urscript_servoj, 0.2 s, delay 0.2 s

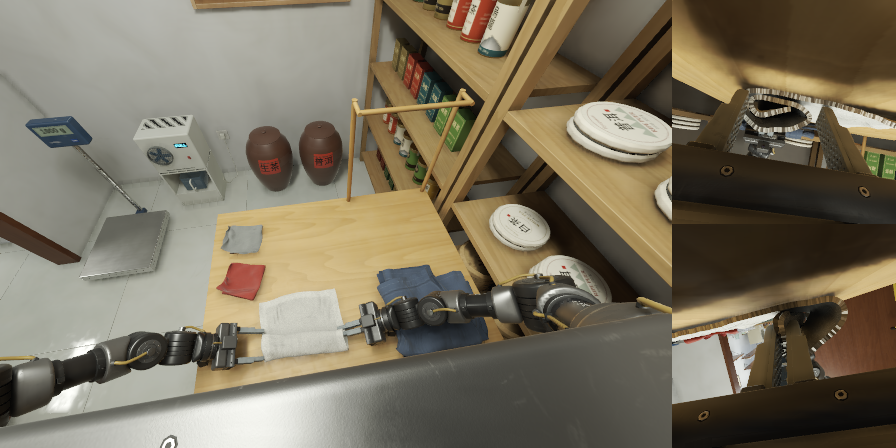R joints 27 35 -95 84 -7 20 -158, 288 -55 828, -1 91 -40, -100 -1 1, 7. L joints 27 50 -90 88 -15 20 -162, 288 194 822, 0 -82 -57, 100 0 -1, 64. Torso joints 937. Base. Head -9 54. Camera 122 -11 1623, 58 -9 -81, -15 -99 0
servoj([0.4733, 0.6171, -1.6530, 1.4617, -0.1216, 0.3503, -2.7629]) # right
rq_move(240) # right
servoj([0.4669, 0.8701, -1.5761, 1.5328, -0.2687, 0.3442, -2.8361]) # left
rq_move(106) # left
set_torso([0.937])
set_base([0.000, 0.000, 0.0000])
set_head([-0.1489, 0.9490])

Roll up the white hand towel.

servoj([0.4730, 0.6174, -1.6528, 1.4622, -0.1214, 0.3487, -2.7624]) # right
rq_move(245) # right
servoj([0.4550, 0.8559, -1.5717, 1.4969, -0.2513, 0.4252, -2.8539]) # left
rq_move(109) # left
set_head([-0.1507, 0.9486])
